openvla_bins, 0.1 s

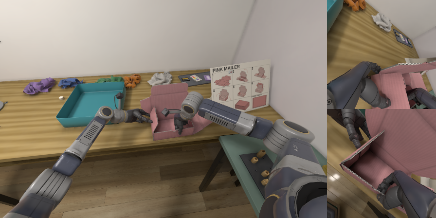R 81 117 693, 5 90 44, -21 -42 88, 0, tips 15 37 123, 22 50 125, 6 51 123, -10 43 56, -22 42 51. L -68 47 726, 95 30 11, 3 26 -96, 77, tips 11 -2 125, 23 -93 125, 6 -96 125, -10 -41 64, -21 -40 58. Base. Head -10 43. Camera 603, 0 -73 -69

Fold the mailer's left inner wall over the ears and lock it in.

128 128 128 128 128 128 0 128 128 128 128 128 128 128 128 128 128 128 128 128 128 128 130 129 129 132 117 126 206 128 128 128 128 128 128 128 128 128 128 128 128 128 128 128 128 128 128 128 128
